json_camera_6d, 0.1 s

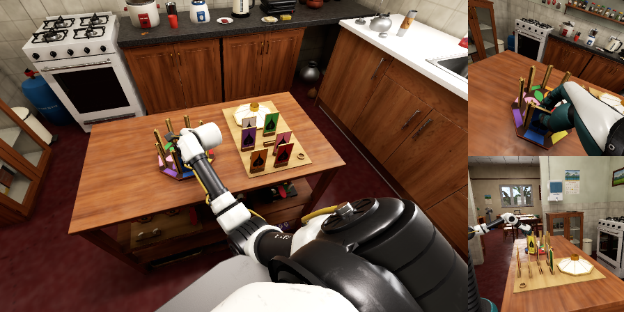R -196 -19 792, -38 61 69, -30 -79 53, 1, tips 15 37 124, 24 53 125, 6 53 125, -10 43 56, -22 42 50. Base. Head -35 50. Camera 1542, 0 -64 -77
{"arm": {"position": [-0.196, -0.019, 0.792], "rotation": [-0.876, 0.004, -0.483, -0.299, -0.790, 0.535], "gripper": 0.001, "thumb": [0.015, 0.037, 0.124], "index": [0.024, 0.053, 0.125], "middle": [0.006, 0.053, 0.125], "ring": [-0.010, 0.043, 0.056], "little": [-0.022, 0.042, 0.050]}, "base": [0.000, 0.000, 0.000], "head": [-0.615, 0.874]}

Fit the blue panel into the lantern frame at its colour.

{"arm": {"position": [-0.196, -0.019, 0.792], "rotation": [-0.877, 0.005, -0.481, -0.299, -0.788, 0.537], "gripper": 0.007, "thumb": [0.015, 0.033, 0.124], "index": [0.024, 0.057, 0.125], "middle": [0.006, 0.057, 0.125], "ring": [-0.010, 0.042, 0.056], "little": [-0.022, 0.042, 0.050]}, "base": [0.000, 0.000, 0.000], "head": [-0.615, 0.874]}
